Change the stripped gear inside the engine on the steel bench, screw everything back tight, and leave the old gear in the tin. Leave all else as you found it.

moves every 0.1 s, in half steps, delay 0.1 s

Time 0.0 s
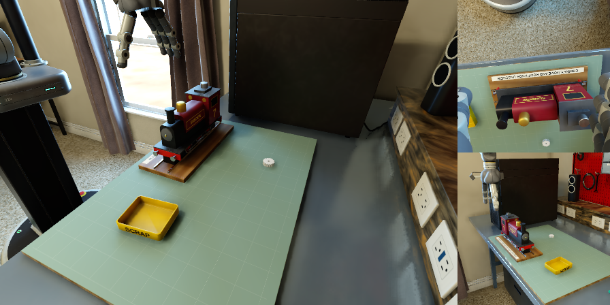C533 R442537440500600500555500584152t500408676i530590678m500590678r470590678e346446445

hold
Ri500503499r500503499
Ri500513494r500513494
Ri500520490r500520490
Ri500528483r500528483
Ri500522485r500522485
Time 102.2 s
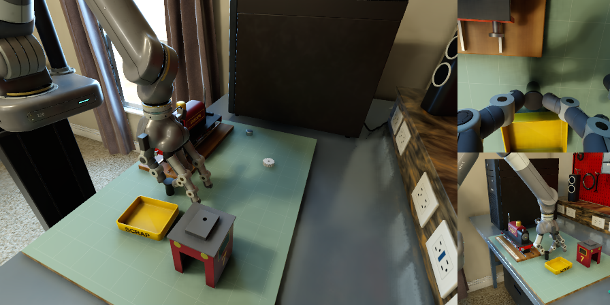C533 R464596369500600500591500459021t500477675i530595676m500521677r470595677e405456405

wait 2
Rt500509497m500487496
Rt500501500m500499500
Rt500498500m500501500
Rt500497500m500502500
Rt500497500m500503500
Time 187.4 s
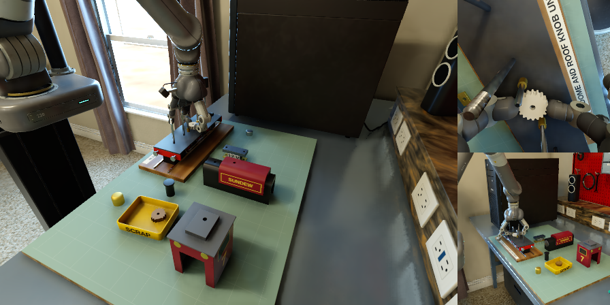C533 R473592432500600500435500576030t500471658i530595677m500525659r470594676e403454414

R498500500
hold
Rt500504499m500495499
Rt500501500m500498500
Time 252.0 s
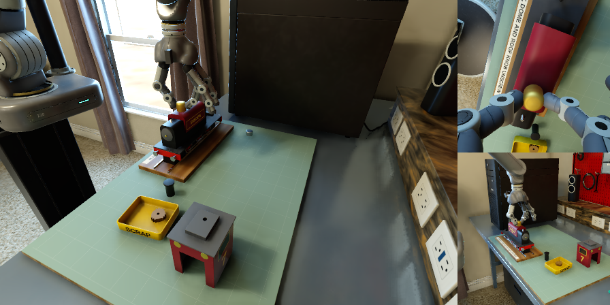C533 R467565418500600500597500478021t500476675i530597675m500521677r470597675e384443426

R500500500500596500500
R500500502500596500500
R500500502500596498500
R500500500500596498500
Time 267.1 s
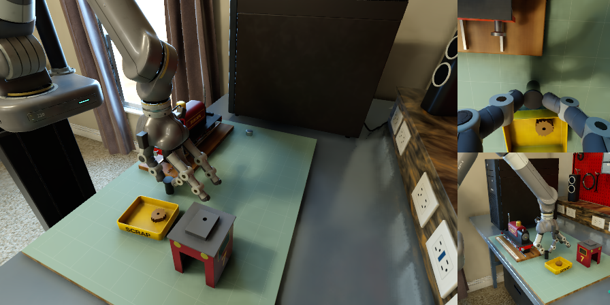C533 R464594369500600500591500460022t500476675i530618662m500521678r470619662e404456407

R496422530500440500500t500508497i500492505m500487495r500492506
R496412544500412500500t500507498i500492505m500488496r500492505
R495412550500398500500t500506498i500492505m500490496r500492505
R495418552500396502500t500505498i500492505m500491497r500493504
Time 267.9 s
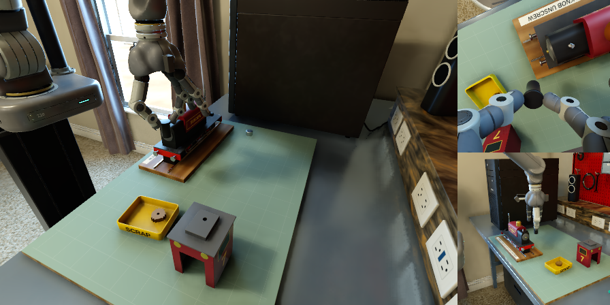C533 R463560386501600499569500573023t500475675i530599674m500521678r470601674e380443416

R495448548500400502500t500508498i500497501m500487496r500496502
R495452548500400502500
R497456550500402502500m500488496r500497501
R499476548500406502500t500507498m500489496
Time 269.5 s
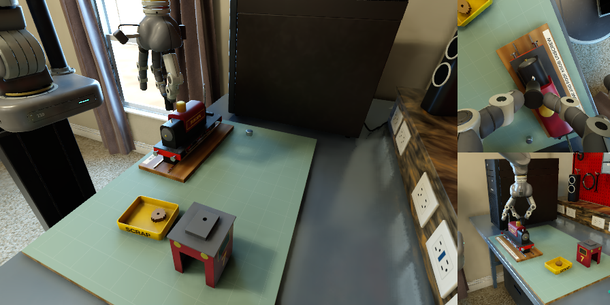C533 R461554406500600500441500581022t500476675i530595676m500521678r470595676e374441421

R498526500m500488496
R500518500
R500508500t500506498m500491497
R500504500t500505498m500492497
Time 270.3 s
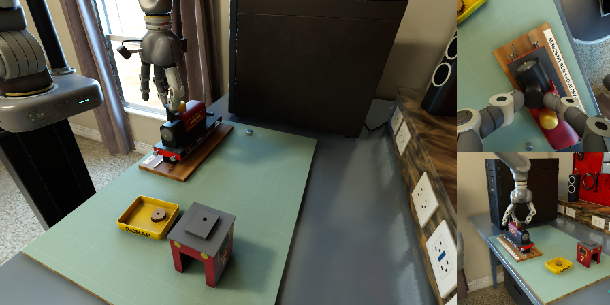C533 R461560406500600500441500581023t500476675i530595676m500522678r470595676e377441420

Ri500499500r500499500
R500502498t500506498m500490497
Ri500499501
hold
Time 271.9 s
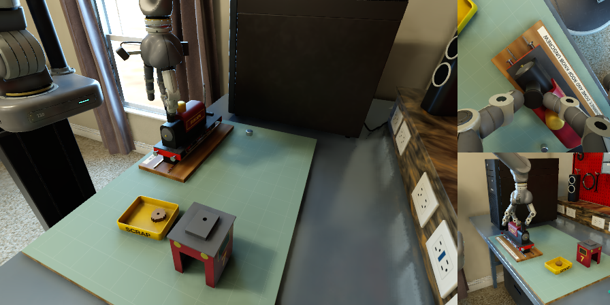C533 R461561406500600500463500593022t500475675i530595676m500521678r470595676e377442420

R500500500500596500500
R500500500500596500500
R500500500500596500500
R500500500500596500500t500508498m500489497
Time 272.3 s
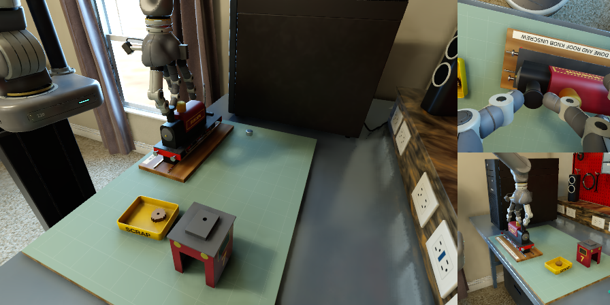C533 R461561406500600500535500594023t500475675i530595676m500521678r470595676e378442421

R500500500500596500500
R500500500500594500500
R500500500500596498500t500507498m500490497
R500500500500596498500t500506498m500492497
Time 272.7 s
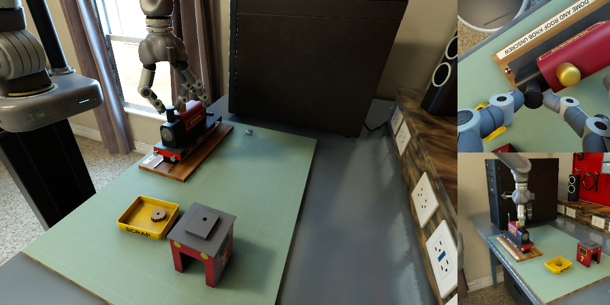C533 R462561406500600500589500546022t500476676i530595676m500521678r470595677e378442422

R498500500500594500500t500505498m500493498
R500502500502596500500i500502499m500494498r500502499
R500500500502596500500t500504499i500504498r500504498
R498500500500596500500i500505497r500505497
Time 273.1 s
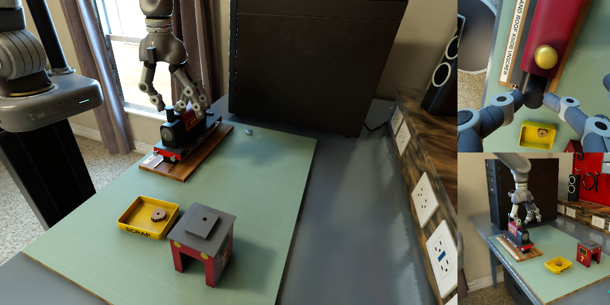C533 R461562406500600500596500473023t500476675i530595676m500521678r470595677e378441423

R500502500500596500500t500505498i500503499m500492497r500503498
R500500500500596500500t500506498i500499500m500491497r500499500
R500500500500596500500i500497501r500497501
R498500500500596500500t500507498m500490497
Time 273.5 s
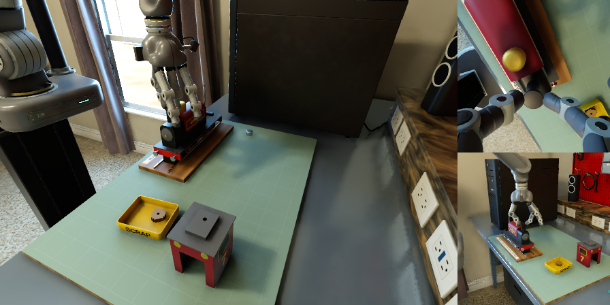C533 R461562406500600500544500410023t500476675i530598675m500522678r470598674e378441424

R498500500500596500500i500498501r500498501
R500500500500594500500r500498501
R500500500500594500500t500506498
R498500500500596500500
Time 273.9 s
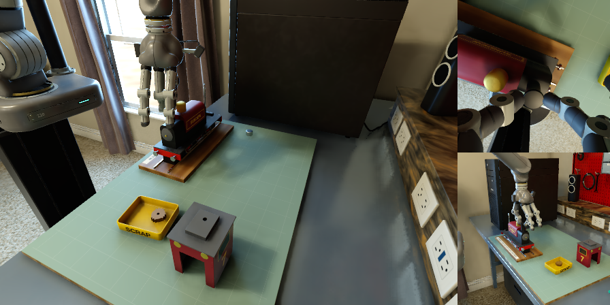C533 R461562406500600500481500402022t500476675i530596676m500522678r470596675e379441425

R498500500500596500500
R498500500500596500500
R500500502500596500500
R500500502500596500500m500492497
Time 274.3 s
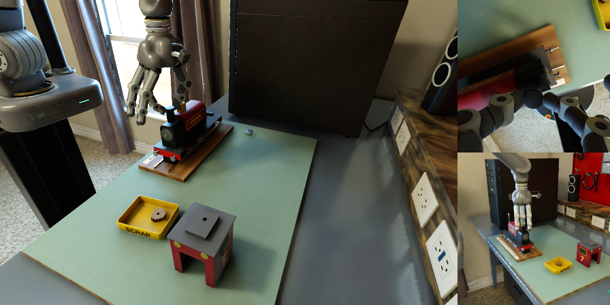C533 R461562406500600500420500440022t500476675i530595676m500521678r470595676e379441426

R500500502500596500500e502500512
R500500500500586500500
R500500500500550500500
Rt500507498m500490497
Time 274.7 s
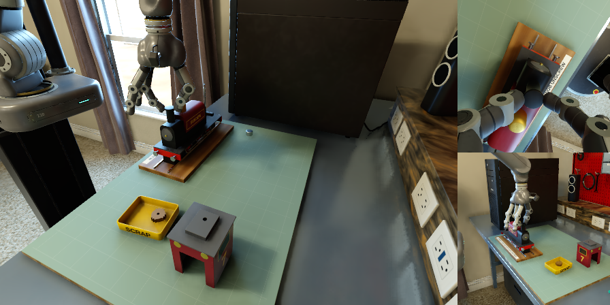C533 R461562406500600500400500508022t500476675i530595676m500521678r470595676e379442428

Rm500489497
hold
R498500500500500500500t500505499m500492498
R498500500500498500500t500502499m500498499
R500500500500492500500t500499500m500501500
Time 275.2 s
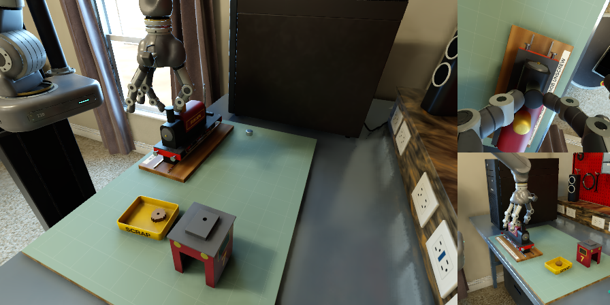C533 R461562406500600500401500515022t500476676i530595676m500521678r470595676e379442428

R500498500500478500500t500498500m500503500
R500498500500460500500t500497500m500504500
R500498500500434500500t500496500m500504500
R500496500500412500500t500497500i500504498r500504498
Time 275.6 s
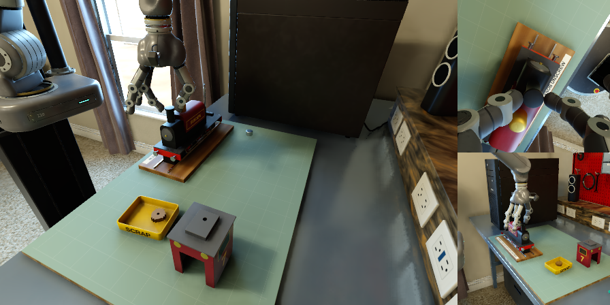C533 R461561406500600500400500497027t500473676i530595676m500524678r470595676e379441427

R500494500500404500500i500515492m500502500r500515492
R500494500500404500500t500499500i500520488m500502500r500517491
R500496498500402500500t500499500i500519488r500520487
R500498500500402500500i500515489r500516489
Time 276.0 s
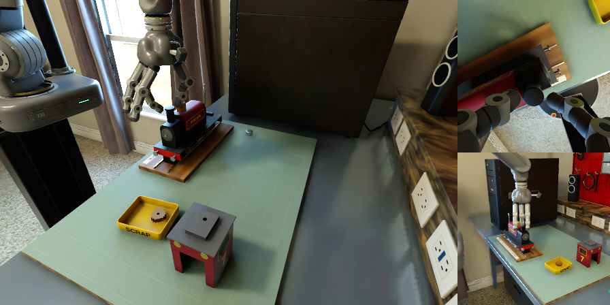C533 R461560406500600500426500433033t500471676i530607670m500527678r470607670e378441426

R500500500500404500500r500512491
R500500500500404500500i500507495
R500500500500404500500r500503497
R500500500500404500500
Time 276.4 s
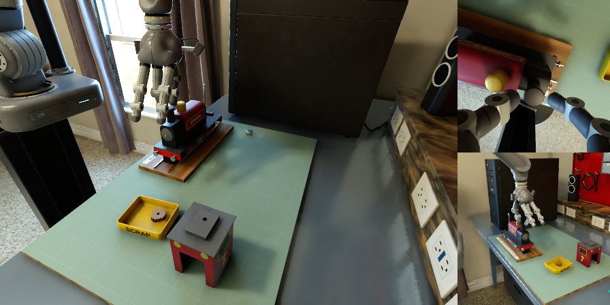C533 R461560406500600500493500400035t500470676i530622659m500528678r470623659e378441425

R500500500500404500500
R500500500500404500500
R500500500500402500500
R500498500500404500500
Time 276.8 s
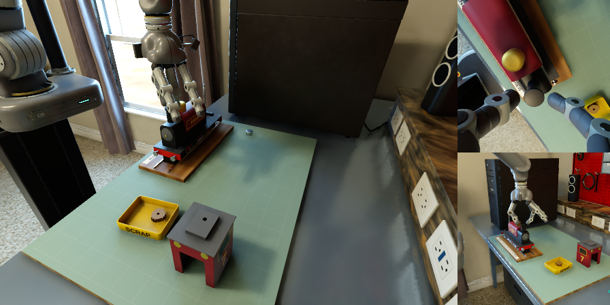C533 R461560406500600500563499422035t500470676i530624657m500528678r470624657e378441424

R500498500500404500500
R500500500500404502500
R500500500500404502500
R500500500500402500500
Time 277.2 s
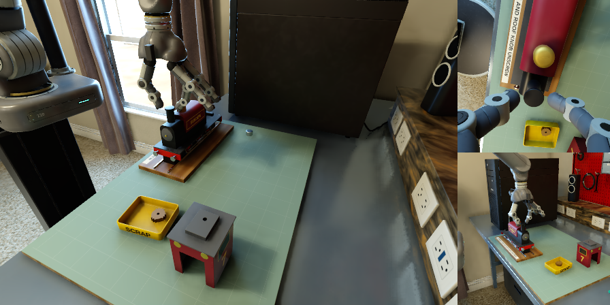C533 R461560406500600500599500486035t500470676i530624657m500528678r470625657e377441423

R500500500500404500500
R500500500500404500500
R500500500500404500500
R498500500500404500500
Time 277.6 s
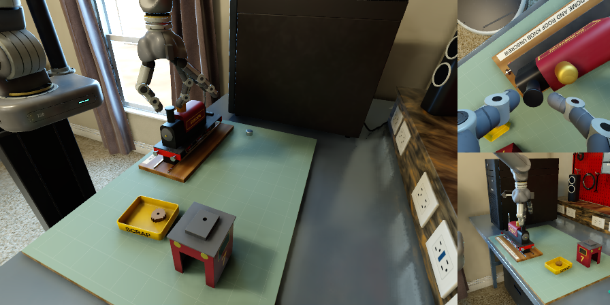C533 R461560406500600500582500557035t500470676i530624657m500528678r470625657e377441422

R498500498500404500500
R500500500500402500500
R500502500500402500500
R500504500500404500500
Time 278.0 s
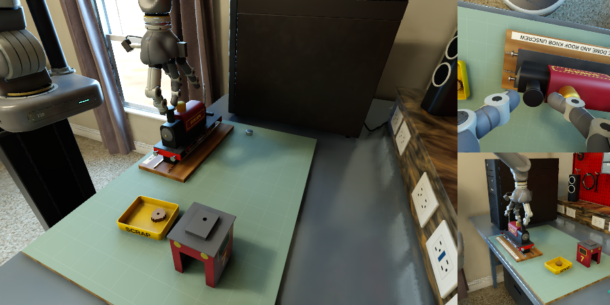C533 R461560406500600500520500598035t500470676i530624657m500528678r470625657e377441421

R500506500500404500500
R500506498500404500500
R500504500500426500500
R498502500500466500500
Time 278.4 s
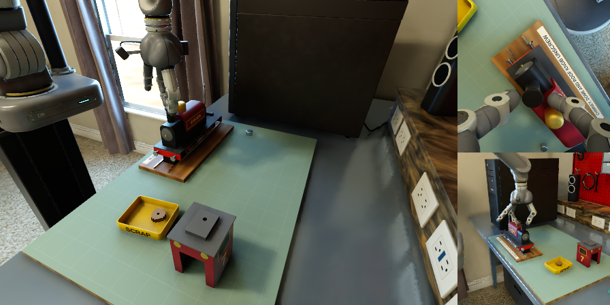C533 R461561406500600500448500585035t500470676i530624657m500528678r470625657e377441420

R498500500
hold
hold
R500500500500502500500t500505500m500495500
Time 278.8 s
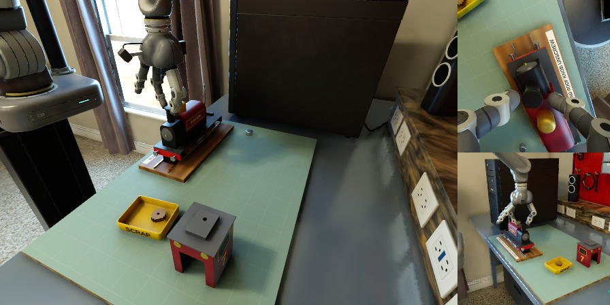C533 R461561406500600500436500576035t500470676i530624657m500528678r470625657e377441419

R502502500500504500500
R500502500500506500500t500505500m500495500
R500500500500508500500t500502500m500499500
R500500500500518500500t500505498i500499501m500491497r500498502
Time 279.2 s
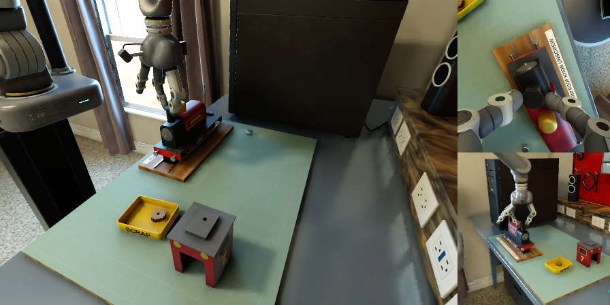C533 R461562406500600500438500579026t500474676i530624657m500523678r470625657e377442419

R500500500500536500500t500513495i500495504m500480492r500494505
R500500500500562500500t500520492i500492506m500471487r500493506
R500500500500584500500i500493506r500492506
R500498500500594500500t500520492i500492506m500472487r500492506
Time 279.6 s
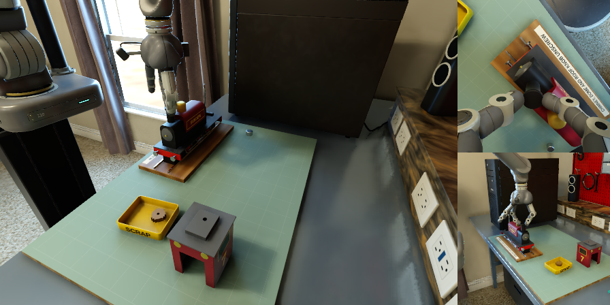C533 R461562406500600500471500596021t500476675i530618662m500520677r470619661e378442420

R500498500500596500500i500492506r500492506
R500500500500596500500t500519493i500492506m500473488r500492505
R498500500500596500500i500492505r500492505
R498498500500596500500i500493504r500492505
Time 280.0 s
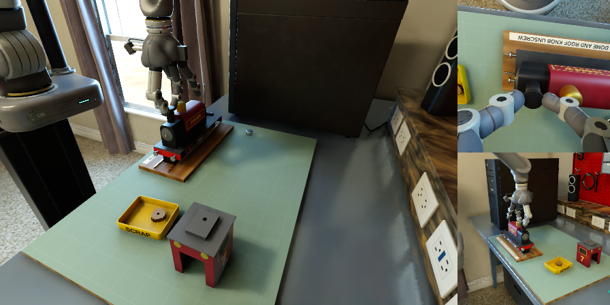C533 R462562406500600500544500590021t500476675i530610668m500520677r470609668e378442421

R500500500500596500500t500518493i500496502r500492505
R500500500500596500500i500495503m500474489r500492505
R498498500500596500500i500494503r500492504
R498500500500596500500
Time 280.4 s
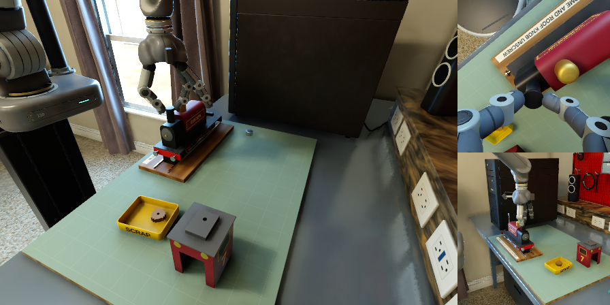C533 R462562406500600500593500536021t500476675i530603673m500520677r470600674e378442422

R500500500500596500500
R500500500500596500500t500517494i500497501m500474489r500498501
R500500500500596500500i500497501m500475489
R498500502500596500500i500497501
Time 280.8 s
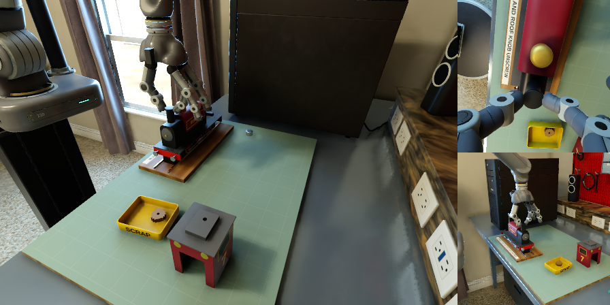C533 R461562406500600500593500463021t500476675i530597675m500520677r470596676e379442423

R498500500500596500500i500498501r500499500
R500500500500596500500t500516494m500475490
R500500502500596500500
R500500500500596500500e500500512
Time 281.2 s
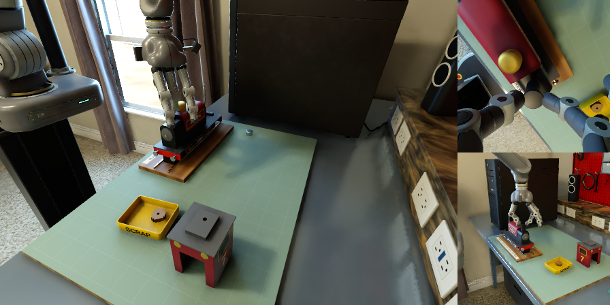C533 R461562406500600500535500406021t500476675i530595676m500521677r470594676e379442424

R500500500500596498500m500476490
R500500502500596500500
R500500500500596500500
R500500500500594500500t500515495m500477491
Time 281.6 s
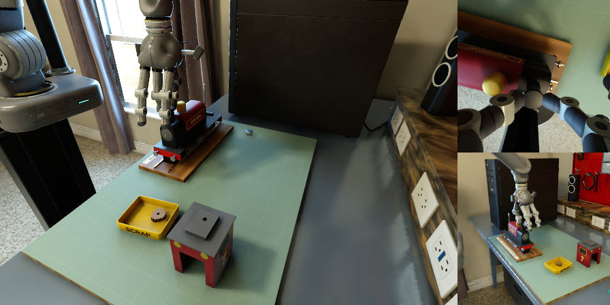C533 R461562406500600500471500404021t500476675i530595676m500520677r470594676e379442426

R500500500500596500500
R500500500500596500500
R500500500500596498500m500478491
R500500500500596498500
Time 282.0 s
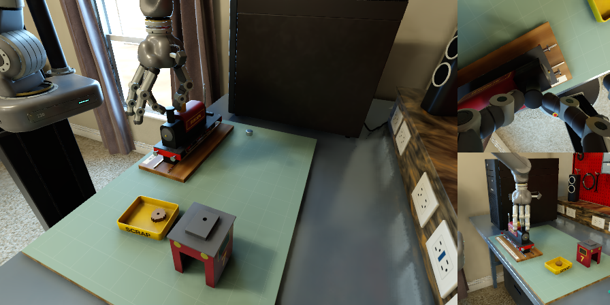C533 R461562406500600500414500449021t500476675i530595676m500521677r470594676e379442427

R500500500500596500500
R500500500500584500500t500514495m500479492
R500500500500546500500t500513495m500480492
R500500500500514500500
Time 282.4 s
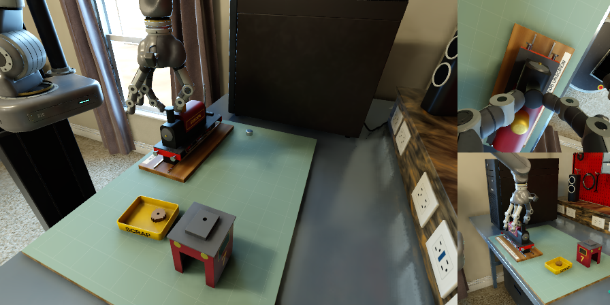C533 R461562406500600500401500512021t500476675i530595676m500521677r470594676e379442428

hold
hold
R500500500500496500500t500509497m500487495
R500500500500492500500t500502499m500497499
